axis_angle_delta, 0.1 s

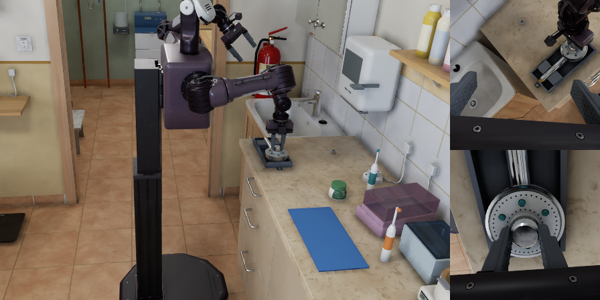R 461 74 76, 0 0 -100, 100 -2 0, 31. L 337 272 447, 64 -22 -73, -64 -68 -36, 110. Base. Camera -139 -1762 997, 17 88 -45, 98 -17 5

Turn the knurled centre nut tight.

right position: 0.1 0.0 -0.1; rotation: 0.00 0.00 -1.00 27.5; gripper: 0.0
left rotation: 0.96 0.27 0.03 0.1
